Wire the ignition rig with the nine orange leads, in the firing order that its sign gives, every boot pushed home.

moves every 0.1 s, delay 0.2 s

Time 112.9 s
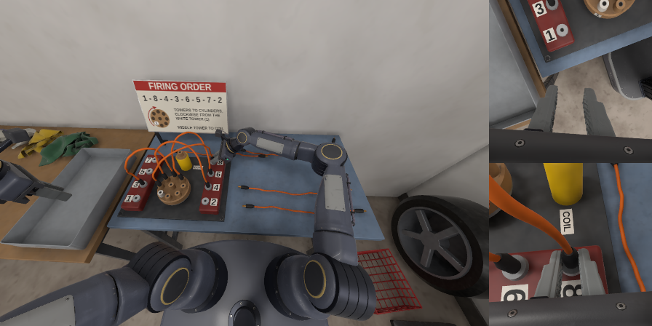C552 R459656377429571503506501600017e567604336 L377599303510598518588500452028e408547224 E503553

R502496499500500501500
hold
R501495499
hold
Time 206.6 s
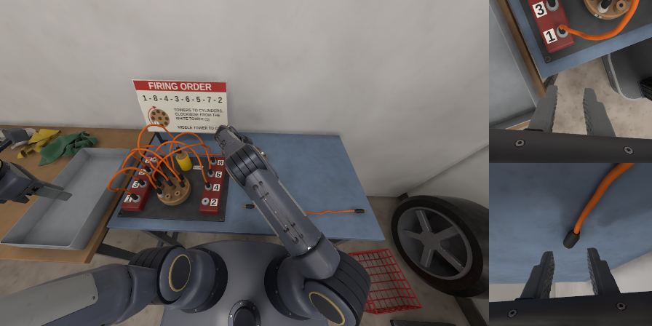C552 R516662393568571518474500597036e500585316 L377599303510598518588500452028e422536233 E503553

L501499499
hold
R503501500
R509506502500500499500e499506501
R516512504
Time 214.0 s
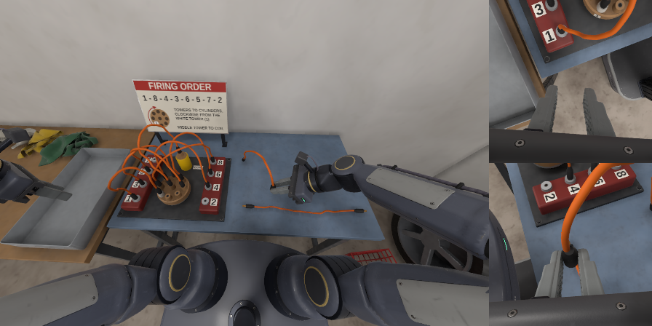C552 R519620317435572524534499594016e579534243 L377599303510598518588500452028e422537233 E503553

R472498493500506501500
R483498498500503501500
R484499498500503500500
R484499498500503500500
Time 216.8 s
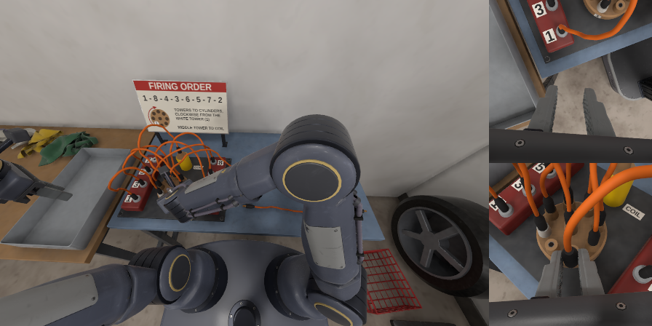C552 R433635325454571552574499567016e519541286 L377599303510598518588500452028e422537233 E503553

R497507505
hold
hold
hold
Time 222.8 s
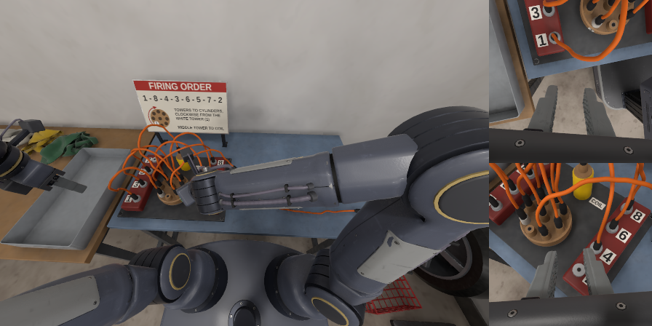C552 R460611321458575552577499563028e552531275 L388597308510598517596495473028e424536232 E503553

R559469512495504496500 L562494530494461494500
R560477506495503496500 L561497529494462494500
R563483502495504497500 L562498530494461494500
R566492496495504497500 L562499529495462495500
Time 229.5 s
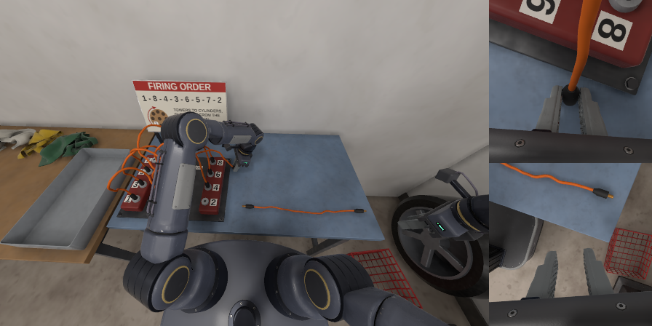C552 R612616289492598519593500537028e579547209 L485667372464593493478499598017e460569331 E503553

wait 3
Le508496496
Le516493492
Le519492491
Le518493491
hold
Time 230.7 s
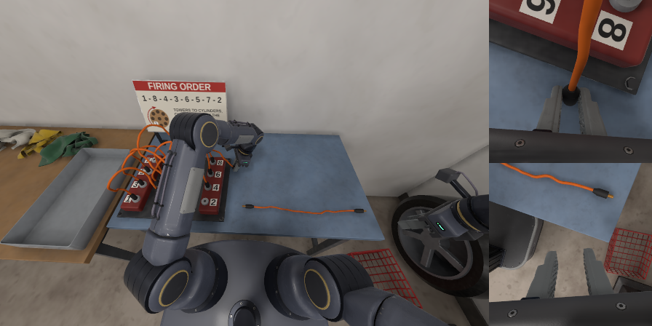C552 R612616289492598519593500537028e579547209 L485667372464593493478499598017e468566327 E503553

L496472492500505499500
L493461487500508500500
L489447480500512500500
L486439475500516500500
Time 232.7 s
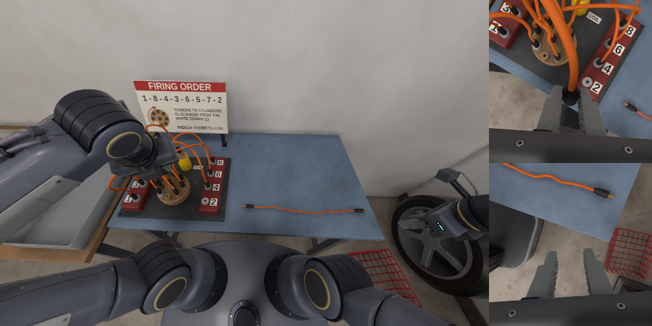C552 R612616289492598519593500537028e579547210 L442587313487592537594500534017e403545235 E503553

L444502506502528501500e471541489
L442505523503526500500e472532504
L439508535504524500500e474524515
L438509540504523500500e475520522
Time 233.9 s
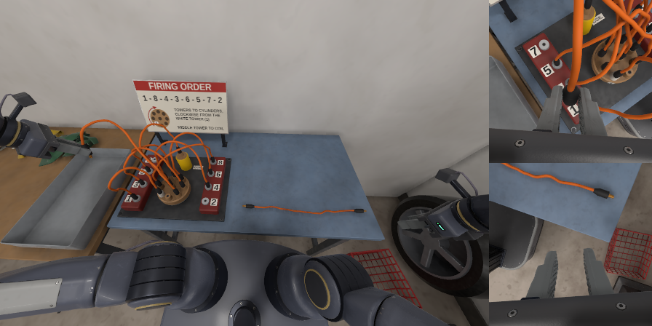C552 R612616289492598520593500537028e579547210 L372596341536585537572500430017e370584250 E503553

L482549536506512494500e495535542
L491557535506510493500
L497561532506508493500
L500561529505507493500e503533525
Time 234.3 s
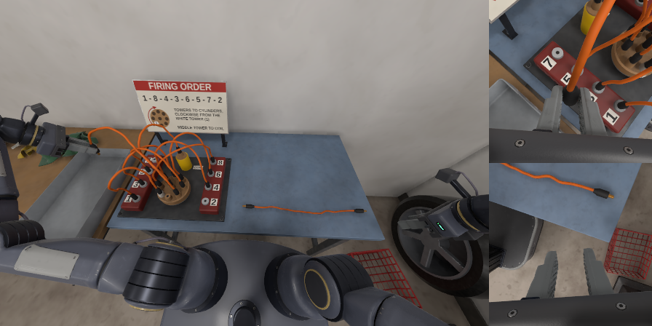C552 R612616289493598520593500537028e579547210 L362613356551579534555500416017e367595272 E503553

L503557524504505494500e504527519
L507550519503503496500e503523513
L516539516e501518504
L526529516e499513501
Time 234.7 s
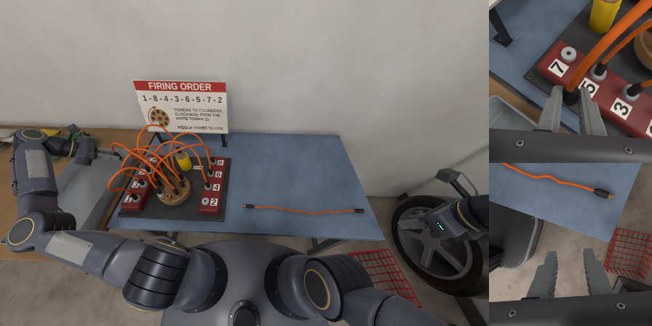C552 R612616289493598519593500537028e579547210 L362638367562571533546501411017e368610283 E503553

L536517518500500500500
L540508519
L537500518
L531500515e502500504
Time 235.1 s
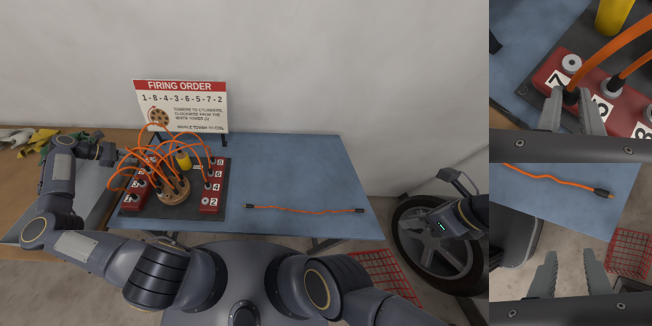C552 R612615289493598519593500537028e579547210 L374648375563570533545501411017e368616284 E503553

Re502499499 L522500511e501495504
L512499506e500492503
Re500503499 L506499502
hold
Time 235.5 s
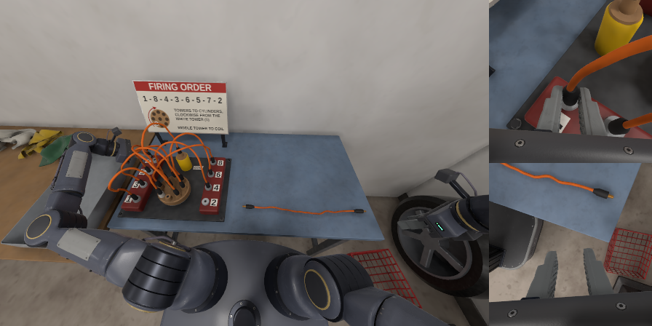C552 R612616289493598519593500537028e580546210 L385650380563570533546501411017e369616285 E503553

hold
hold
hold
hold
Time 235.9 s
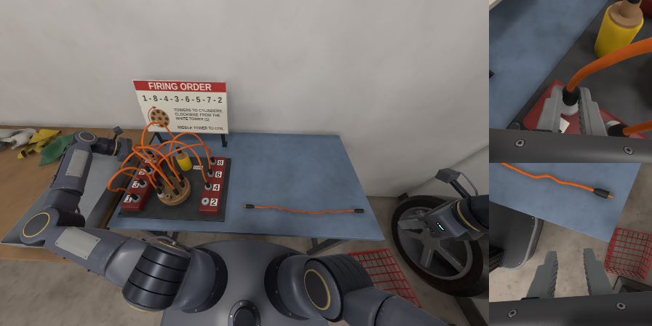C552 R612616289493598519593500537028e580547209 L386650381563570533546501411017e369614286 E503553

L501499500
hold
hold
L501499500
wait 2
L501502499
L501505500
L500507500
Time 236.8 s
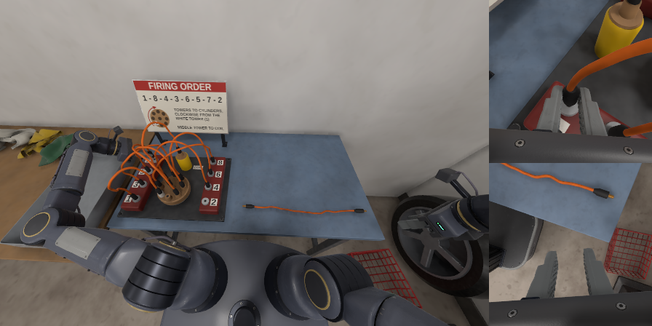C552 R612616289493598519593500537028e580547209 L386649381563570533546501411017e369614286 E503553

L500507500
L500509499500500501500
L501510499
L501508500499500501500
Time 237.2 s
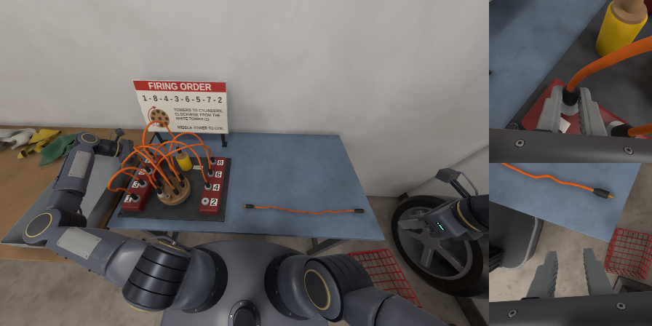C552 R612616289493598519593500537028e580547209 L386652381563570533546502411017e369616286 E503553

hold
hold
hold
L501511500499500501500
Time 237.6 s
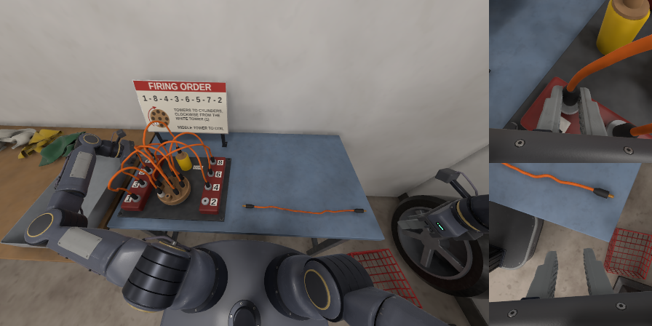C552 R612616289493598520593500537028e579547210 L386654381562571533545502411017e369616286 E503553

L501516500499500502500
L501519500498500502500e501500499
Re500501500 L501522500497500503500e500498501
L501522500e501500500
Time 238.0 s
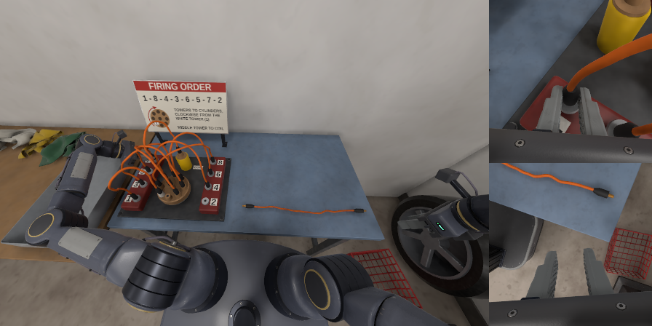C552 R612616289492598520593500537028e579547210 L386655382562571534545503411017e368617287 E503553

Re500504499 L501520500
L500510500498500500500
L500502500499500499500
L500499500499499499500
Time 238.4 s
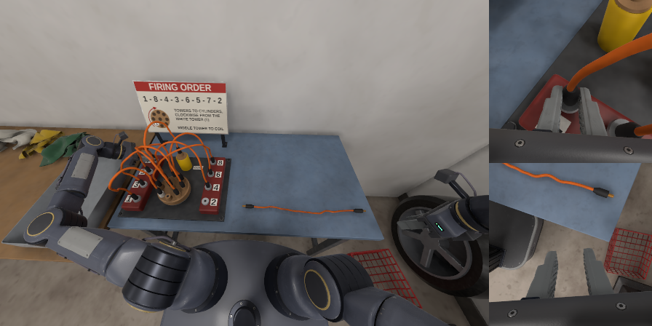C552 R612617289492598520593500537028e579547210 L386656382562571534545503411017e368616287 E503553

L501496500499499499500
hold
hold
L501497500501500500511
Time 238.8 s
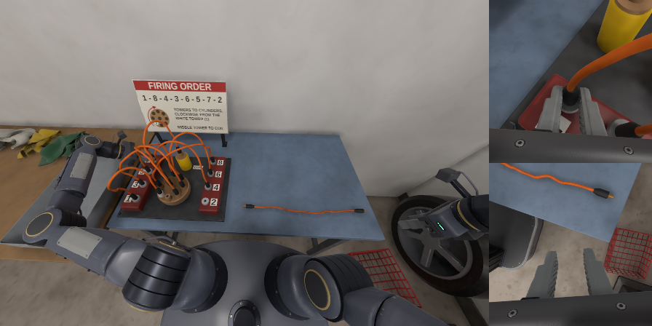C552 R612616289493598519593500537028e580547209 L386655381563570533545501411017e369616285 E503553

L501498500
L501499499500500500500
hold
L500500499
hold
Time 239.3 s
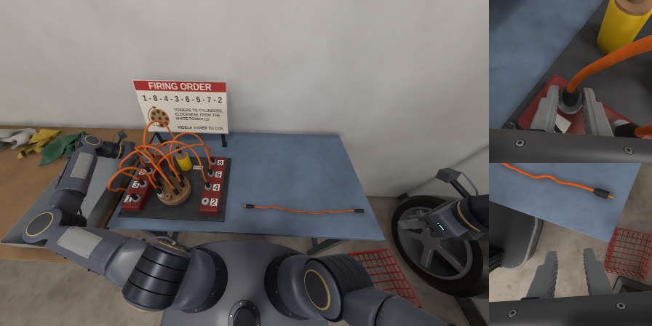C552 R612616289493598519593500537028e580547209 L386655381563571533545502411028e369616286 E503553

hold
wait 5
R494502501499503502500 L498496497
R486506504499508504500 L494491495
R473511508497515508500 L488483493
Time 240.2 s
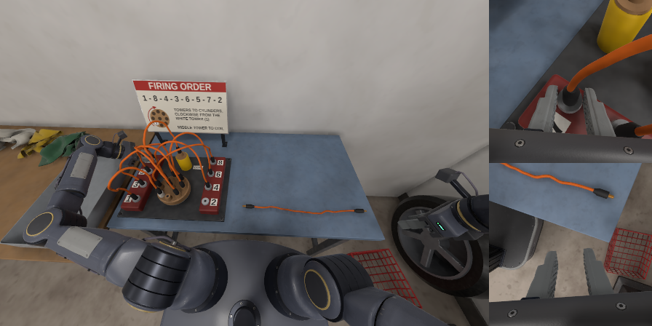C552 R612616289493598519593500537028e580547209 L386656381563571533545501411028e369616286 E503553

R463515512496520512500 L483476490
R453518516494525515500 L478471488
R444521519492530517500 L475466486
R442522519490531517500 L475465485
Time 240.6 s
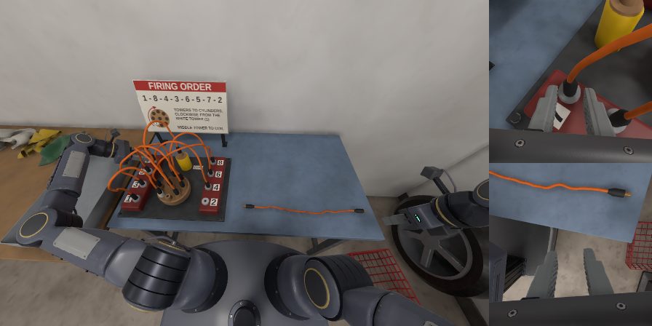C552 R602620292486597518598511518028e578544213 L382650378563571533545501411028e368613284 E503553

R441523519489531517500 L475464485
R440523519487531517500 L475463485
R440522520486531517500 L476463484500499501500
R440522520484531517500 L481461480499497503500
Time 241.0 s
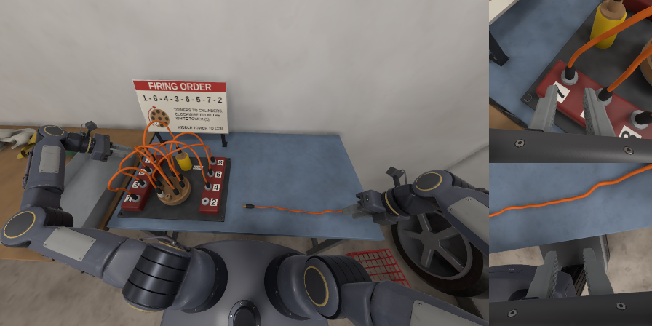C552 R579629300470594514591533474028e578538225 L371636373563570533545502411028e368605284 E503553

R442522520484530517500 L488461474497494505500
R442522520482529516500 L497459466495491507500
R441522520481528516500 L504459459493488509500
R442521519480527515500 L510465452492486511500
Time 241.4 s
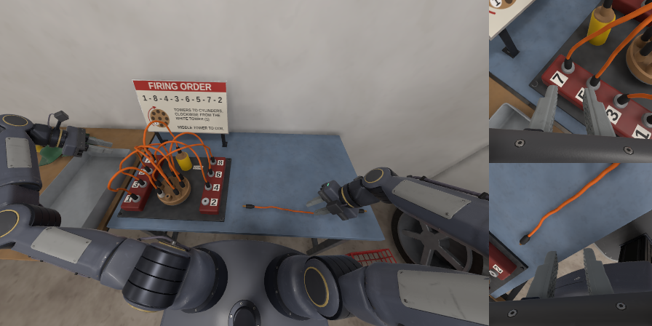C552 R554639309454588510561540431028e579533246 L363620365559573535549502413028e369595280 E503553

R443521519479526515500 L514472447491485511500
R446522518479524514500e482514570 L516480440489485510500
R452524517481521512500e483520565 L518485437489485510500
R464524513486515509500 L518490436488485509500
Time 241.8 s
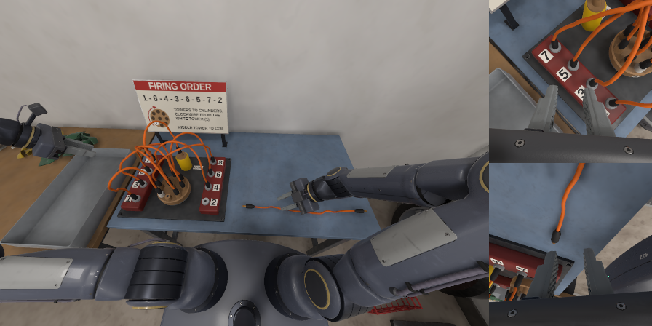C552 R530648317439579506521523405028e575534274 L365606346540585536565501424028e372578256 E503553

R475523509490511507500 L519491435488484509500
R487518505495506504500 L518491440489486507500
R495513502498503502500 L515492448490488506500
R499506501 L510493463493492504500
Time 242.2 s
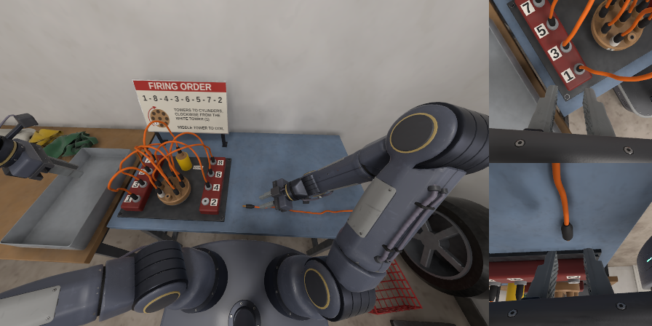C552 R514658322430572504496502400028e570543297 L372602321520594528580500440028e386563232 E503553

L507495474495494502500
L503497487
L501499495499499500500
hold
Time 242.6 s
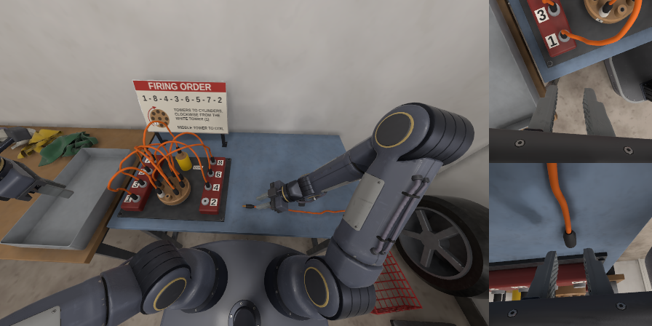C552 R512662323429571504494499400028e570546302 L377599304510598519588500452028e396558221 E503553

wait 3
R501500499
R502500499 L501499499
hold
hold
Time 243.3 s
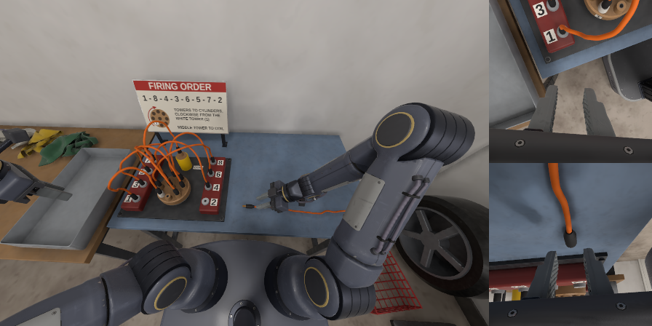C552 R512662323429571504494500400028e570546302 L377599303510598518588500453028e397558220 E503553

hold
R494505500
R486512500
R480518500500500501500
R480521501501500501500
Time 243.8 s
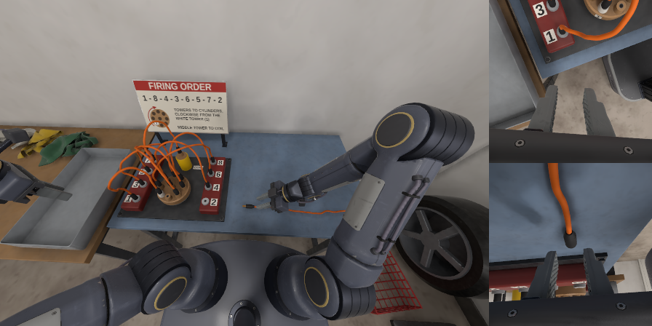C552 R512662323429571504494500400028e570547303 L377599303510598519588500453028e397558220 E503553

R486518501
R492512499
hold
R500501499
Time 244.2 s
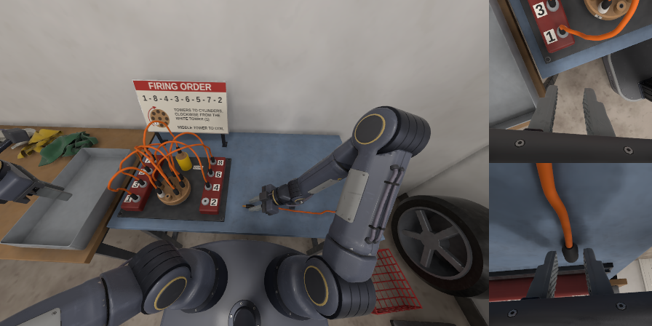C552 R504670324429570504494500400028e569555313 L377599303510598519588500453028e397558220 E503553

hold
hold
R500499499500500500472
hold
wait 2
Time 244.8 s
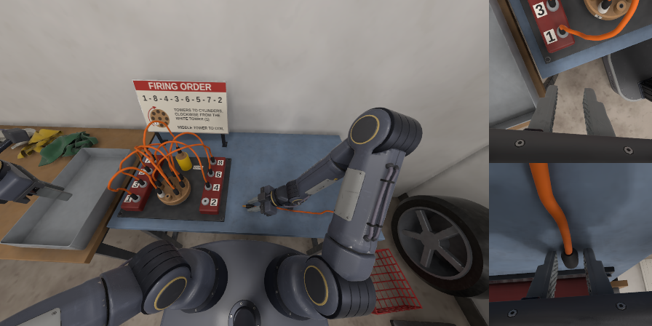C552 R503672324429570505494500400028e568556314 L377599303510598519588500453028e397558220 E503553

hold
R501500500
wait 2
Re507503500
Re521508500
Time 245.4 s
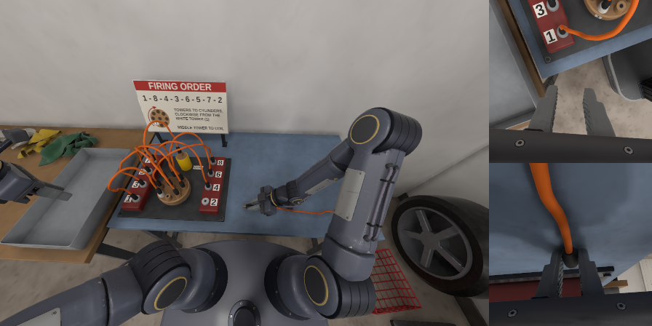C552 R503672324429570505494500400016e568556314 L377599303510598519588500453028e397558220 E503553

Re533513499 Le497503500
Re536517498
R501500499e535518497
Re530518498
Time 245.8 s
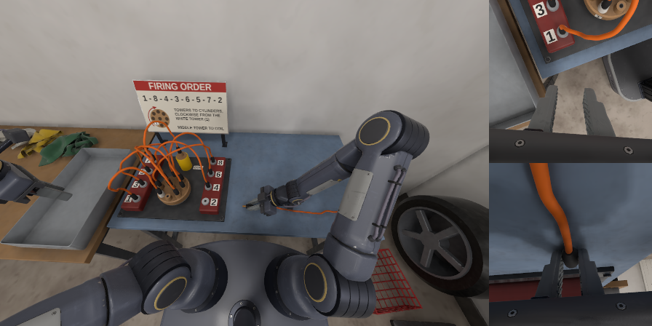C552 R503672324429570505494500400016e576559314 L377599303510598519588500453028e396558220 E503553

Re526517498
Re521515498
Re517513497
Re514511498
